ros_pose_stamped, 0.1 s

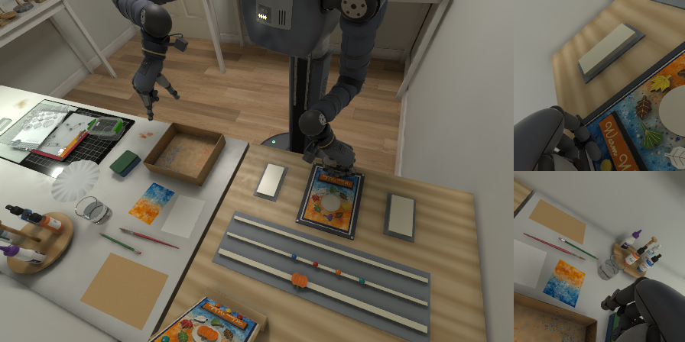R 481 -167 242, 0 0 -100, 100 0 0, 65, tips 15 -8 124, 15 99 126, 6 44 74, -10 40 66, -21 39 59. L 264 336 11, 0 0 -100, 28 -96 0, 8, tips 18 -30 106, 18 -62 108, 7 -44 65, -10 -41 58, -22 -41 53. Base. Camera 726 445 705, -39 -41 -83, -60 79 -11
right_pose: {position: {x: 0.4806, y: -0.1667, z: 0.2423}, orientation: {x: -0.706, y: -0.708, z: 0.001, w: 0.001}}
right_gripper: {position: 0.0645}
right_thumb: {thumb_x: 0.0151, thumb_y: -0.0083, thumb_z: 0.1242}
right_index: {index_x: 0.0150, index_y: 0.0990, index_z: 0.1258}
right_middle: {middle_x: 0.0059, middle_y: 0.0435, middle_z: 0.0740}
right_ring: {ring_x: -0.0098, ring_y: 0.0403, ring_z: 0.0658}
right_little: {little_x: -0.0211, little_y: 0.0387, little_z: 0.0594}
left_pose: {position: {x: 0.2637, y: 0.3355, z: 0.0111}, orientation: {x: 0.990, y: 0.140, z: -0.003, w: 0.002}}
left_gripper: {position: 0.0083}
left_thumb: {thumb_x: 0.0179, thumb_y: -0.0296, thumb_z: 0.1064}
left_index: {index_x: 0.0184, index_y: -0.0618, index_z: 0.1081}
left_middle: {middle_x: 0.0065, middle_y: -0.0441, middle_z: 0.0647}
left_ring: {ring_x: -0.0101, ring_y: -0.0408, ring_z: 0.0582}
left_little: {little_x: -0.0217, little_y: -0.0410, little_z: 0.0528}
base: {forward: 0.0000, left: 0.0000, turn_left: 0.000}

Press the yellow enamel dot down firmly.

right_gripper: {position: 0.0648}
right_thumb: {thumb_x: 0.0149, thumb_y: -0.0075, thumb_z: 0.1245}
right_index: {index_x: 0.0147, index_y: 0.1027, index_z: 0.1244}
right_middle: {middle_x: 0.0059, middle_y: 0.0435, middle_z: 0.0741}
right_ring: {ring_x: -0.0099, ring_y: 0.0404, ring_z: 0.0652}
right_little: {little_x: -0.0209, little_y: 0.0388, little_z: 0.0595}
left_pose: {position: {x: 0.2696, y: 0.3211, z: 0.0142}, orientation: {x: 0.988, y: 0.139, z: 0.006, w: 0.060}}
left_gripper: {position: 0.0092}
left_thumb: {thumb_x: 0.0179, thumb_y: -0.0298, thumb_z: 0.1064}
left_index: {index_x: 0.0176, index_y: -0.0641, index_z: 0.1080}
left_middle: {middle_x: 0.0065, middle_y: -0.0434, middle_z: 0.0710}
left_ring: {ring_x: -0.0101, ring_y: -0.0419, ring_z: 0.0622}
left_little: {little_x: -0.0217, little_y: -0.0390, little_z: 0.0578}
